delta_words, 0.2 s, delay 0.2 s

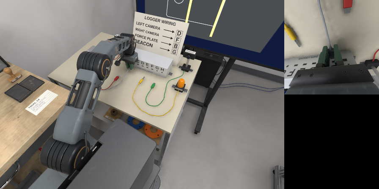R -94 658 726, 0 100 0, -89 0 46, 16. Base. Camera 706, -2 80 60, 100 3 0

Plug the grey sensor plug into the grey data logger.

R right 2 up 1 away 4 tipaway 0 close 16 B500500500
